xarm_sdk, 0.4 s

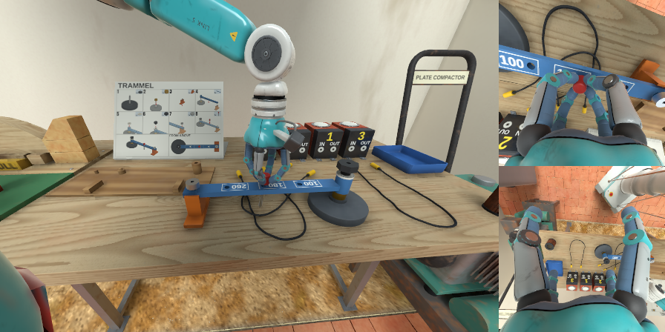R 421 -268 415, 0 0 -100, 0 100 0, 126, tips 0 -73 123, 72 0 123, 0 72 123, -72 0 123. L 413 204 93, -1 0 -100, -98 -18 0, 15, tips 0 12 123, 16 0 123, 0 -16 123, -12 0 122. Base. Head 36 28. Camera 150 54 279, 71 52 -47, 59 -81 0
right.set_servo_cartesian([421.2, -268.2, 415.4, 179.9, -0.1, -180.0])
right.set_gripper_position(850)
right.move_thumb(0.0, -72.6, 123.2)
right.move_index(72.4, 0.0, 123.3)
right.move_middle(0.0, 72.4, 123.3)
right.move_ring(-72.4, 0.0, 123.3)
left.set_servo_cartesian([413.1, 204.4, 93.2, 179.7, 0.2, -79.3])
left.set_gripper_position(99)
left.move_thumb(0.0, 12.2, 122.5)
left.move_index(15.8, 0.0, 122.5)
left.move_middle(0.0, -15.9, 122.6)
left.move_ring(-12.3, 0.0, 122.3)
base.move(0.0, 0.0, 0.0)
head.move(35.9, 28.0)

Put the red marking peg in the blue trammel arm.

right.set_servo_cartesian([421.7, -268.4, 415.1, 179.9, -0.1, -180.0])
left.set_servo_cartesian([414.3, 203.7, 90.8, 179.9, 0.0, -79.3])
left.set_gripper_position(1)
left.move_thumb(0.0, 3.2, 117.5)
left.move_index(0.2, -1.0, 113.9)
left.move_middle(1.0, -0.4, 114.1)
left.move_ring(1.2, -1.0, 114.8)
